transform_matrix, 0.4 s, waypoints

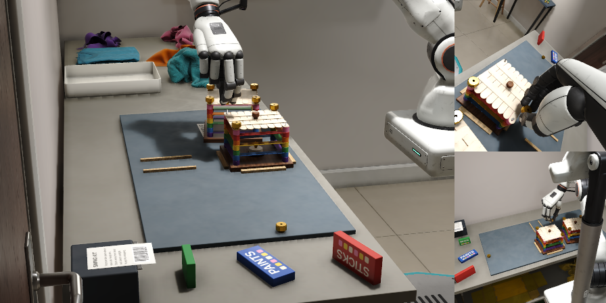R 626 -74 169, 2 1 -100, -17 99 1, 11, tips 22 51 177, 33 84 178, 9 83 178, -14 60 80, -31 59 73. Base. Camera 981 1706 711, -18 -92 -36, -98 20 0
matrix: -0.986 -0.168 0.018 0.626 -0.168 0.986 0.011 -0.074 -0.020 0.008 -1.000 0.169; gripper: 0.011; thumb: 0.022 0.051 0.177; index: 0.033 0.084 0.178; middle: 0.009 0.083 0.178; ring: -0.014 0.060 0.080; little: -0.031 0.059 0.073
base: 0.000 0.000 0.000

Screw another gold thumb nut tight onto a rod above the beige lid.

matrix: -0.974 -0.227 0.000 0.620 -0.227 0.974 0.005 -0.091 -0.001 0.005 -1.000 0.166; gripper: 0.001; thumb: 0.023 0.068 0.171; index: 0.032 0.076 0.175; middle: 0.008 0.073 0.174; ring: -0.014 0.061 0.079
